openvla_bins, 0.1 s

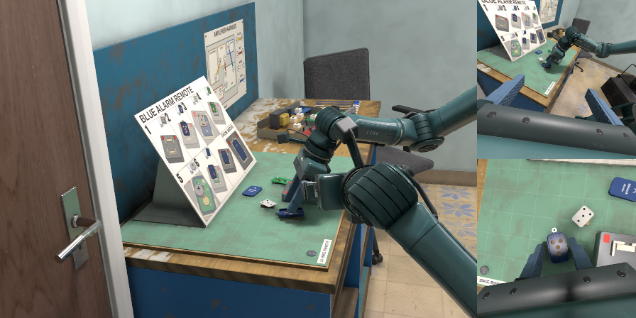R 124 101 1208, -40 86 31, -4 -36 93, 45. L 164 40 798, 0 -1 100, 100 -8 0, 110. Base. Camera 578, -6 -93 -35

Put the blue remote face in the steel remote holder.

128 132 129 128 128 128 103 128 128 128 128 128 128 255 128 128 128
